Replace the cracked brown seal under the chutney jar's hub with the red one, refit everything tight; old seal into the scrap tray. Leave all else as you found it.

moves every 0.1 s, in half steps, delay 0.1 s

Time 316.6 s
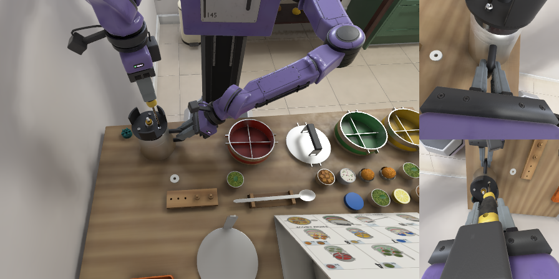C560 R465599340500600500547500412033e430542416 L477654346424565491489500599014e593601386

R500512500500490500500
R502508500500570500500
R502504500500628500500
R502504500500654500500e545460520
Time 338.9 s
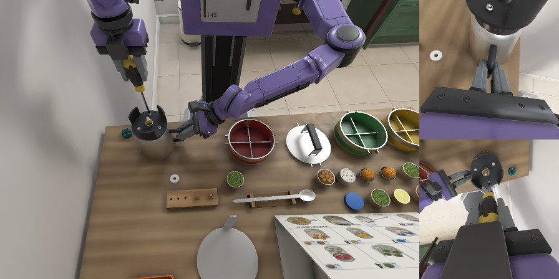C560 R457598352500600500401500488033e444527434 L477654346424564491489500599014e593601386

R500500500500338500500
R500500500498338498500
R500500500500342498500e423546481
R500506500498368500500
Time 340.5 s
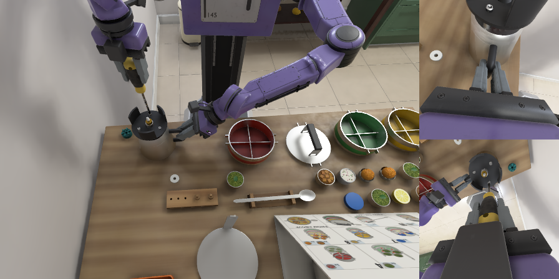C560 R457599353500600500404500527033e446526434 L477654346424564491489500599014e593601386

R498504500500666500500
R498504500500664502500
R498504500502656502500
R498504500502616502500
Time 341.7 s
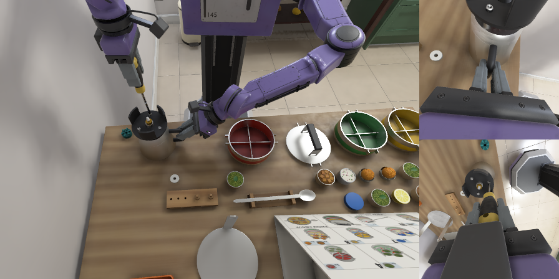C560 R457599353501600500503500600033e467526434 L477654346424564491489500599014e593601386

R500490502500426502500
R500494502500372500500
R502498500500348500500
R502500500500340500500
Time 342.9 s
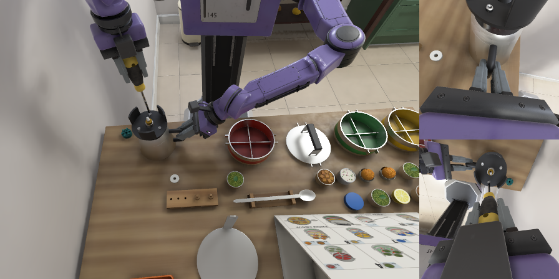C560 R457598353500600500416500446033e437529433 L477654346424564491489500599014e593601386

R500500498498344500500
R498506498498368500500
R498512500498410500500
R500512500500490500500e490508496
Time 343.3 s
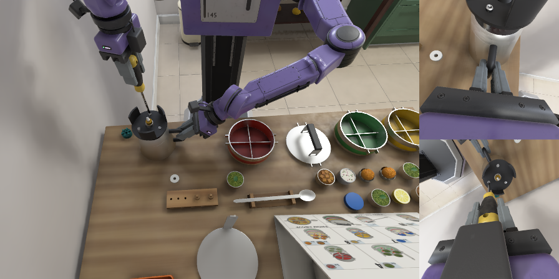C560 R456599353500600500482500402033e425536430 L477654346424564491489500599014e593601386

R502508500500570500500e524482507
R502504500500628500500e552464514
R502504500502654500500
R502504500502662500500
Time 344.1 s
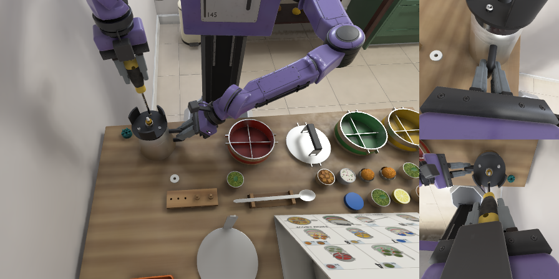C560 R457600353500600500402500482033e439528433 L477654346424564491489500599014e593601386

R498504498502666500500
R498504500500666500500
R498504500500666502500
R498504500500666502500
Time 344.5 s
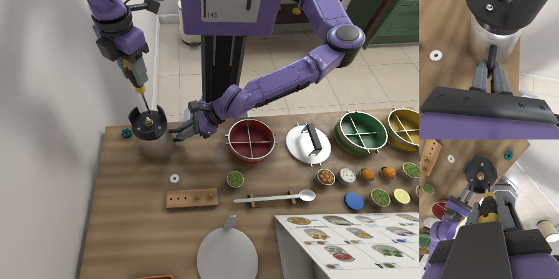C560 R457600353501600500425501566033e453526434 L477654346424564491489500599014e593601386

R498504500502662502500
R498498500502636502500
R498492502502594502500
R498490502502512502500
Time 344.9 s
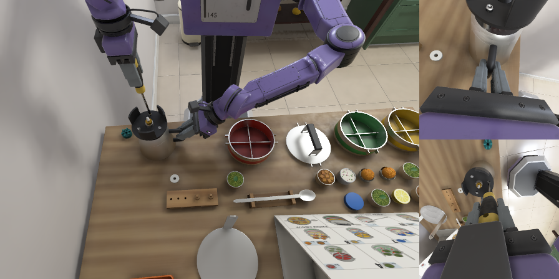C560 R457600353501600500497500600033e466526434 L477654346424564491489500599014e593601386

R500490502500432502500
R500494500500374502500
R502498498498348500500e420494503
R502498500500342500500
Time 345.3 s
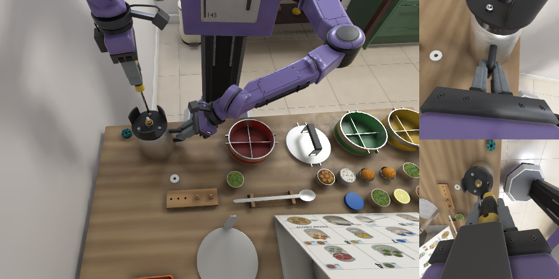C560 R457598353500600500466500594033e464526434 L477654346424564491489500599014e593601386

R502498500500338500500
R500498502500338500500
R500500502498338500500
R500500502498338500500
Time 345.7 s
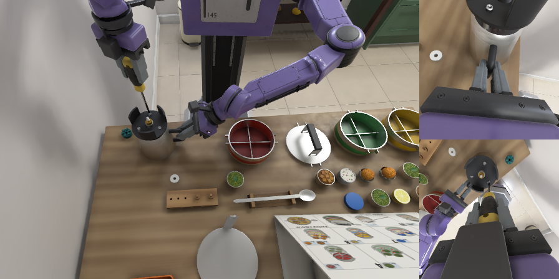C560 R457598353500600500405500533033e451526434 L477654346424564491489500599014e593601386

R500498502500338500500e406526489
R500498500500338500500
R498498498500338500500
R498500498500338500500
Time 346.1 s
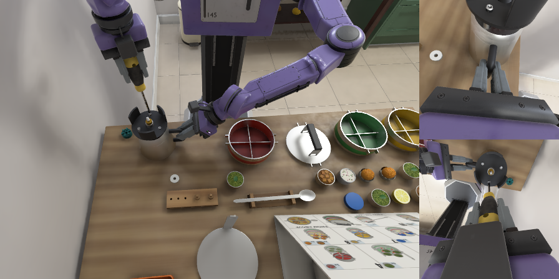C560 R457598353500600500416500446033e436529433 L477654346424564491489500599014e593601386

R498500498498346500500
R498498498498388500500
R500498500500436500500
R500498500500476500500
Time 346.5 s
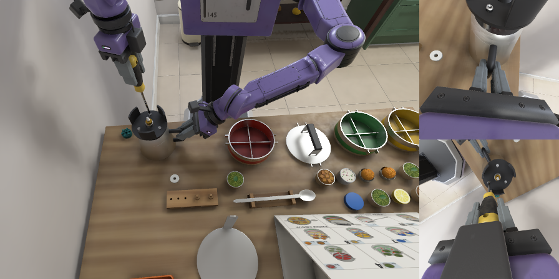C560 R456598353500600500477500403033e425535430 L477654346424564491489500599014e593601386

hold
hold
hold
R500506500500480500500
R502512500500472500500e482516491
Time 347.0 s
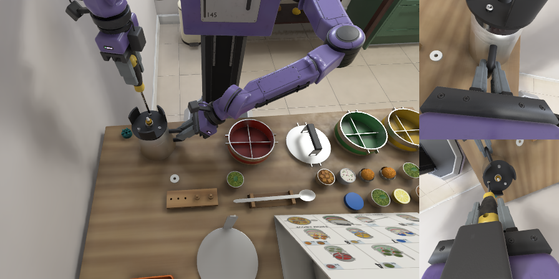C560 R456598353500600500483500401033e424536430 L477654346424564491489500599014e593601386

R502514500500514500500
R502510500500576500500
R502504500500630500500
R502504500500654500500
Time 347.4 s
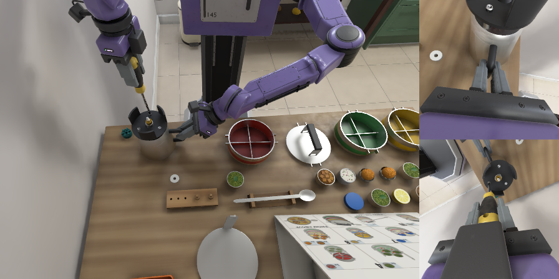C560 R457600353500600500471500404033e424537429 L477654346424564491489500599014e593601386

R502504500500662500500e575460519
R502504498500664500500
R500504498500664500500
R500504498500664500500
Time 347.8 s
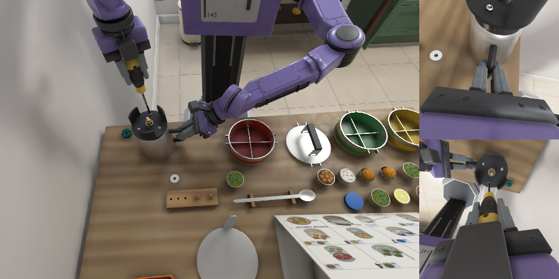C560 R457600353500600500408500461033e435530432 L477654346424564491488500599014e593601386

R498504498500664500500
R498504498500664500500
R498504498500664500500
R498504498500664500500e586496501
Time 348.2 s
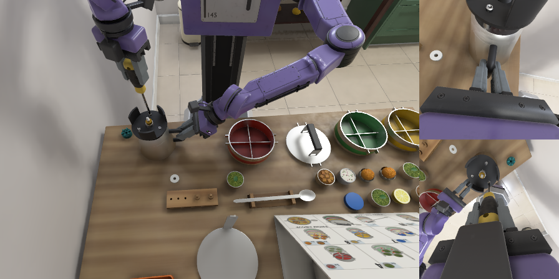C560 R457600353501600500412500548033e450526434 L477654346424564491488500599014e593601386

R498504500500664502500
R498504500500660502500
R498498500500634502500
R500492500502594502500
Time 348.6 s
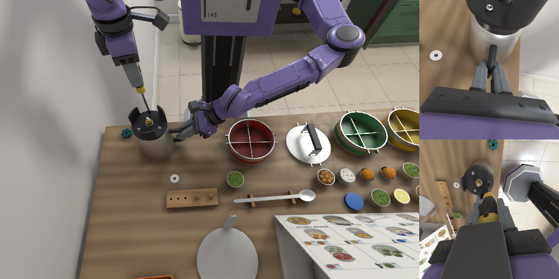C560 R457600353501600500481500598033e463526434 L477654346424564491488500599014e593601386

R500490500500512502500
R500490500500432502500
R500494500498374500500
R500498500500348500500
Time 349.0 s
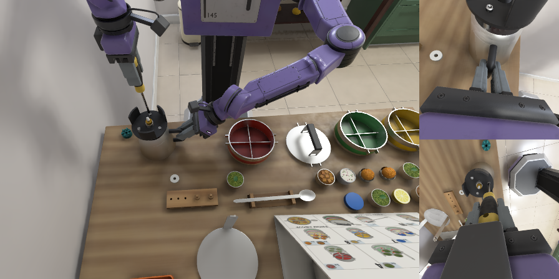C560 R457599353500600500486500599033e467526434 L477654346424564491489500599014e593601386

R500500500500340500500
R502500502500338500500
R502498502500338500500e406508499
R500498502500338500500
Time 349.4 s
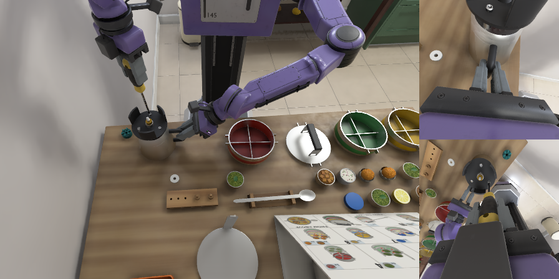C560 R457599353500600500415500553033e454525434 L477654346424564491489500599014e593601386

R498498502498338500500
R498498502498338500500
R500498500500338500500
R500500500500338500500
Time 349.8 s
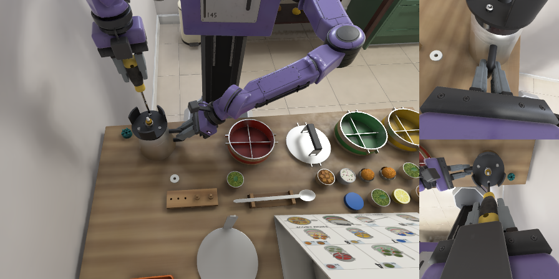C560 R457598353500600500406500467033e440528434 L477654346424564491489500599014e593601386

R498500498500338500500e419546477
R498500498500342500500
R498506498498368500500
R498510498498410500500
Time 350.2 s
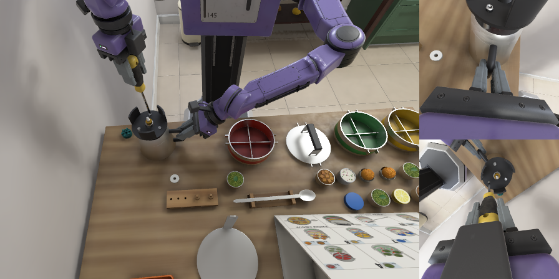C560 R457599353500600500466500406033e427534430 L477654346424564491489500599014e593601386

R500512500500492500500
R502508502500570500500
R502506500500628500500e551462516
R504504500500652500500
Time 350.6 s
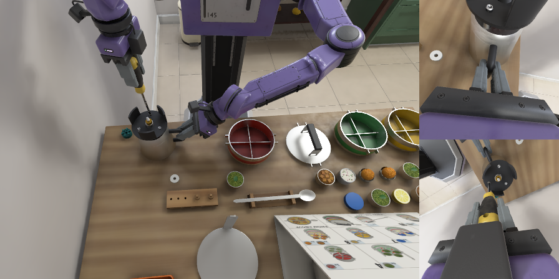C560 R456600353500600500470500404033e424537429 L477654346424564491489500599014e593601386

R502504500500662500500
R502504498500664500500
R500504498500666500500e586468513
R500504496500666500500
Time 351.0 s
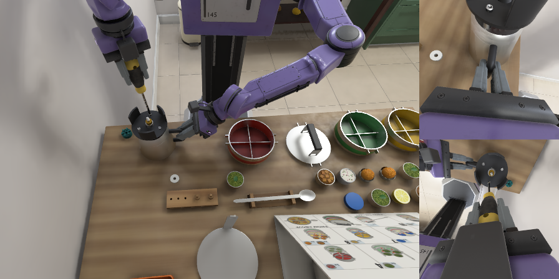C560 R457600353500600500408500461033e435530432 L477654346424564491488500599014e593601386

R498504498500666500500
R498504498500666500500
R498504498500666500500
R498504498500666500500
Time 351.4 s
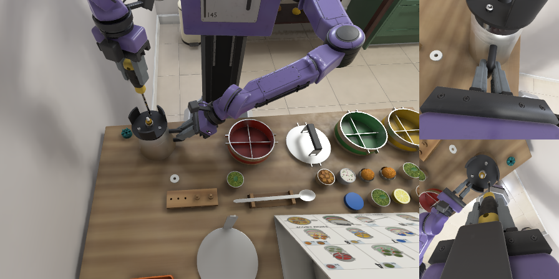C560 R457600353501600500412500548033e449526434 L477654346424564491488500599014e593601386

R498504500500664502500
R500504500500656502500
R500504500500616502500
hold
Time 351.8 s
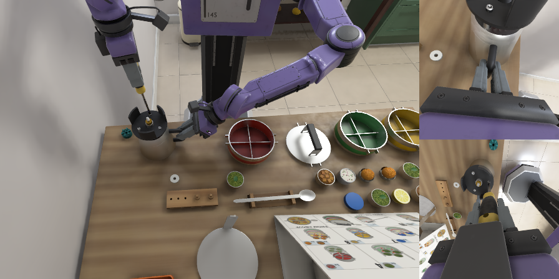C560 R457600353501600500480500598033e463526434 L477654346424565491488500599014e593601386

hold
hold
hold
R498504500
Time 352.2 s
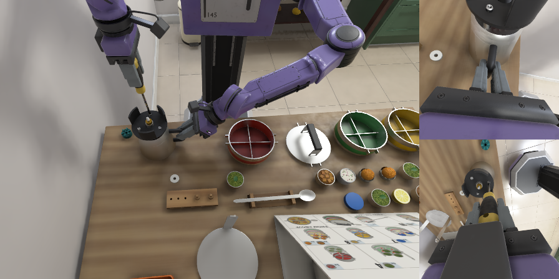C560 R457600353501600500499500600033e467526434 L477654346424564491489500599014e593601386

R498500500500512502500
R498494502502532502500
R498490502500512502500
R498490502500456502500
R500492502500394502500
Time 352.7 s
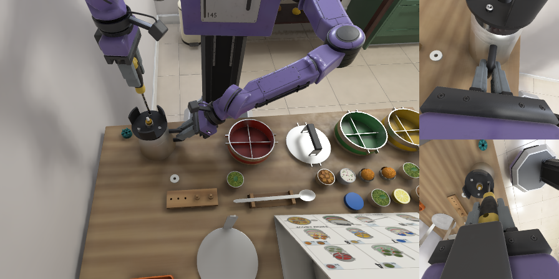C560 R457599352501600500508500600033e468526434 L477654346424564491489500599014e593601386

R502498500500358500500
R500498500500344500500e414496501
R500500500500340500500
R500498500500338500500
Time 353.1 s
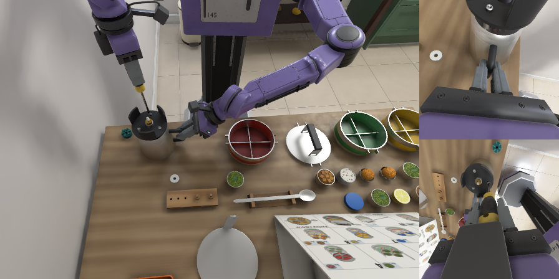C560 R457599353500600500447500585033e460525435 L477654346424564491489500599014e593601386

R500498502500338500500
R500498500500338500500
R500498500500338500500
R500500500500338500500e406532487
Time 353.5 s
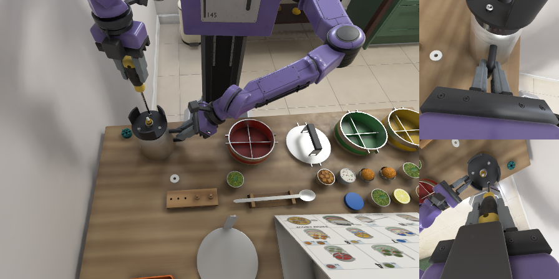C560 R457599353500600500401500511033e445526434 L477654346424564491489500599014e593601386

R500500500500338500500
R498500500500338500500
R498498498500338500500
R498502498498354498500
